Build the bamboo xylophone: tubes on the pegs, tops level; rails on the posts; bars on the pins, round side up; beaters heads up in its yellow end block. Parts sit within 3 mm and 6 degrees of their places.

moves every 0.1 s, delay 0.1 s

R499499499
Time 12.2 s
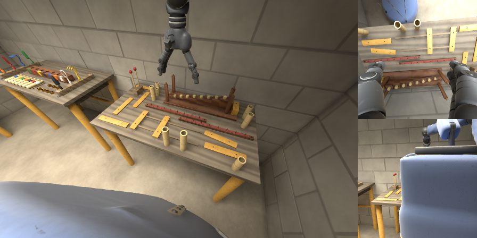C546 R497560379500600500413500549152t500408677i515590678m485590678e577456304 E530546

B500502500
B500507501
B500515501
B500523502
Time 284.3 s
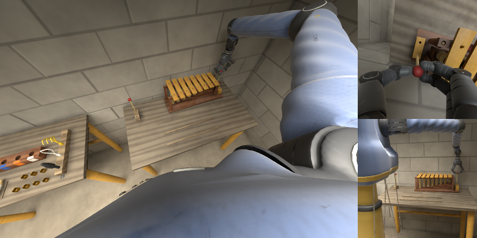C558 R591671477500600502414501450016t500477659i515515661m485516659e615542375 E484558

Rt500496500i500504500m500504500
R499499498t500493500i500511500m500510501
Rt500490499i500515499m500514500
Rt500493499i500512499m500511500
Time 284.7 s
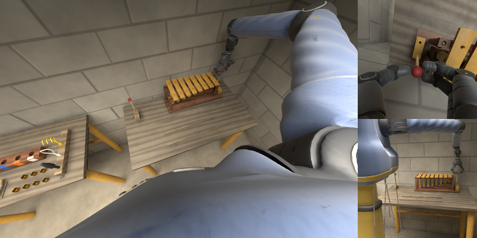C558 R591671477500600502414501450032t500470659i515525660m485525660e615542375 E484558

Rt500496500
Ri500502500
hold
Rt500501500
hold
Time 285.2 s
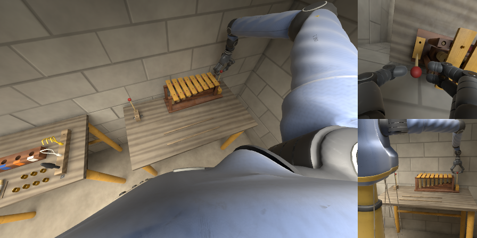C558 R591671477500600502414501450042t500466659i515531660m485531660e615542375 E484558

hold
R499490498t500501500
R499481498t500503500i500499500m500499500
R499475498t500502500i500498500m500498500
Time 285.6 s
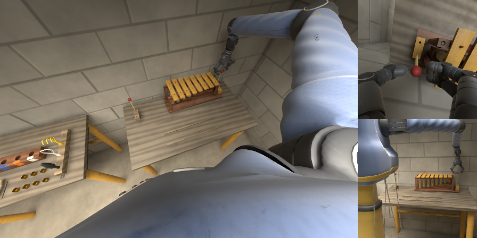C558 R591668477500600502414501450040t500468659i515531660m485531660e616540374 E484558

R496475497i500499500m500499500
R483480492t500503499i500498499m500498499
R469486486499499499500t500499500i500499500m500500501
R457491481499498499500t500499500e492494504
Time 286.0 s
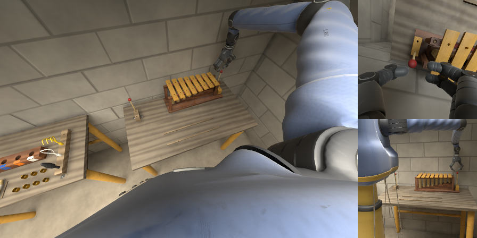C558 R584660474500600502414501449036t500470658i515530659m485529659e617536373 E484558

R450493479500497500500m500500501e490494505
R447493477
R447495476499498500500
R448497477499497500500
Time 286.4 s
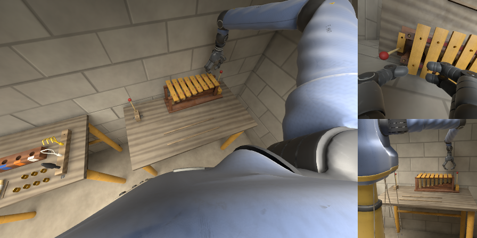C558 R563658465501600502416502446038t500469658i515529660m485530660e615534374 E484558

R446498477499497501500
R447498477500497501500e481500509
R448499476500497500500
R447499476499497500500
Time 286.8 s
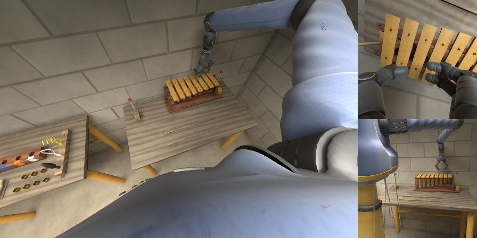C558 R541658456500600502418502442038t500469658i515529660m485530660e608533377 E484558

R447501476499497501500
R447501477499497501500
R448502477500497500500e471504511
R448502477500497500500e469503511
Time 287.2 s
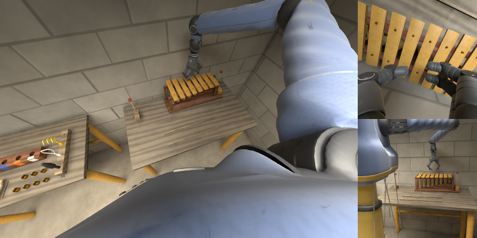C558 R518660446500600502421501439038t500469658i515529660m485530660e598534382 E484558

R447501477500497501500e469503510
R447501477499497501500
R447500477499496500500
R446500477500496500500
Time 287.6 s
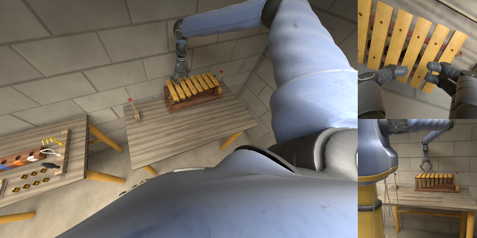C558 R496660437500600501424501435038t500469658i515529660m485530660e584535386 E484558

R446500478500497500500e462504508
R447500479500497500500e461503507
R447500479500497500500e460504506
R447501478500497500500e458507505
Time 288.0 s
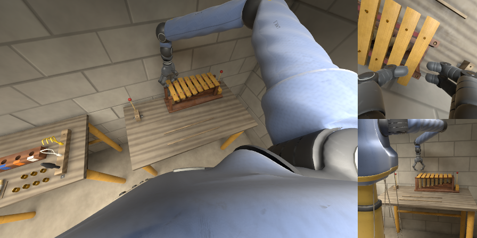C558 R473661428500600501427501432038t500469658i515529660m485530660e567535389 E484558

R447501478500497500500e458508504
R447501478500497501500e457506502
R446500478500497501500
R447500478500497500500
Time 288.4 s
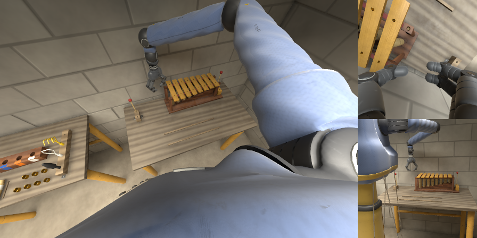C558 R451663419500600501430500428038t500469658i515529660m485530660e548538390 E484558

R447499478500497500500
R447500478500498500500e448496494
R447500477500498500500e444489491
R448498478500497500500e449494490
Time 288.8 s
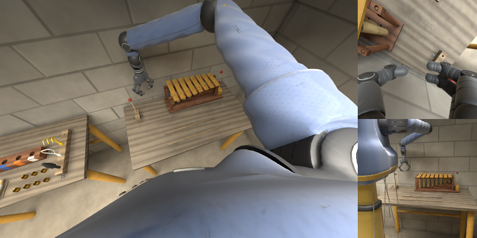C558 R429663411500600500433501426038t500469658i515529660m485530660e526536388 E484558

R449498478
R455499481500498501500
R461499483
R472500488501499500500
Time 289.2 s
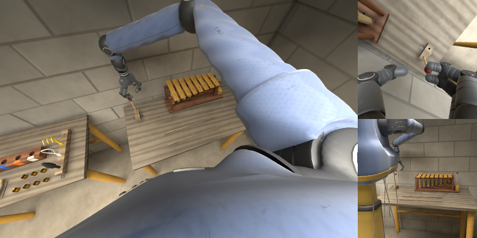C558 R409663403500600500435500424038t500469658i515529660m485530660e510537384 E484558

R481502491
R490504495
R496506497
R500505499
